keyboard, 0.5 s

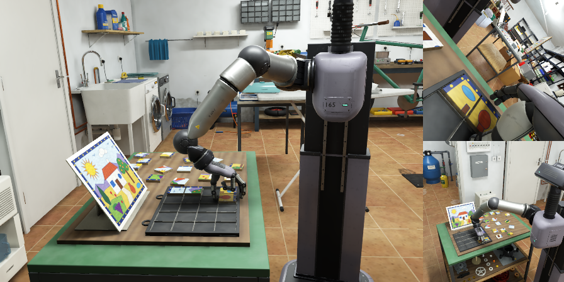R 33 433 954, 10 99 -3, 99 -10 -8, 63, tips 13 2 105, 20 78 106, 5 77 106, -8 34 54. Base. Camera 1266, -1 27 96, 100 4 0

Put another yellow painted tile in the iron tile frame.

> d3 r29 w23 e1 j1
